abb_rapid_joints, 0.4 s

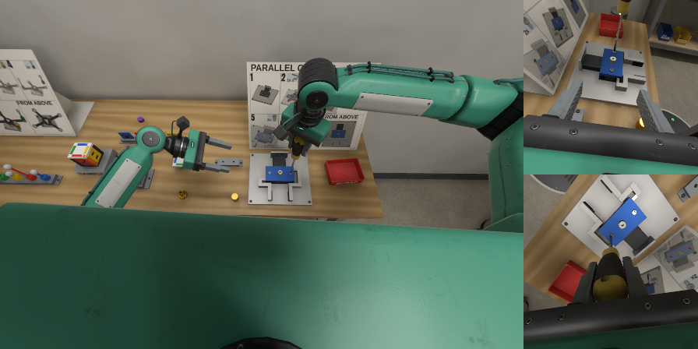R joints 79 33 -87 120 80 -91 119, 451 -77 198, -1 1 -100, 53 85 1, 33. L joints 3 37 -16 117 92 -69 119, 444 134 133, 6 -90 -43, -100 -6 0, 74. Torso joints 707. Base. Head 4 63. Camera 118 5 677, 45 3 -89, 6 -100 0
T_ROB_R: MoveAbsJ [78.5,32.6,-87.2,120.3,80.1,-91.3,119.2], vmax, fine, tool0;
T_ROB_R: g_MoveTo 32.6;
T_ROB_L: MoveAbsJ [3.1,36.7,-16.1,116.7,92.0,-69.0,119.1], vmax, fine, tool0;
T_ROB_L: g_MoveTo 73.8;
Set_torso [706.7];
Set_base [0.0,0.0,0.0];
Set_head [3.6,63.0];

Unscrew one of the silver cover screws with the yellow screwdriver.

T_ROB_R: MoveAbsJ [80.4,32.5,-89.6,120.0,81.0,-89.4,70.4], vmax, fine, tool0;
T_ROB_R: g_MoveTo 0.2;
T_ROB_L: MoveAbsJ [3.1,36.7,-16.1,116.6,92.0,-69.0,119.0], vmax, fine, tool0;
Set_base [0.1,-0.2,0.0];
Set_head [3.4,62.9];
